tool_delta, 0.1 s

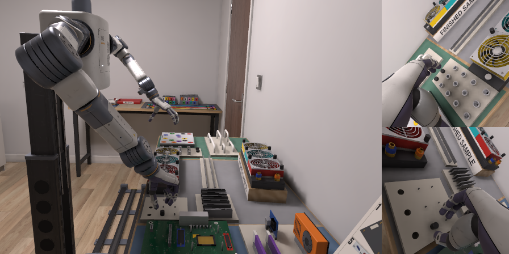R -75 442 830, 0 100 0, 74 0 67, 31, tips 15 24 125, 23 70 126, 6 70 125, -10 40 66, -22 40 59. L -141 327 1504, 0 100 0, -95 0 30, 96, tips 15 28 114, 21 -121 115, 4 -122 116, -13 -122 112, -28 -117 92. Base. Camera 1299, 1 22 97, 100 -3 0

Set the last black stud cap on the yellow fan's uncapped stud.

R500499499500500500499t500500500i500500500m500499500r500500500l501500499 L500500500t500500500m500500500r500501500l500498499 B500500500
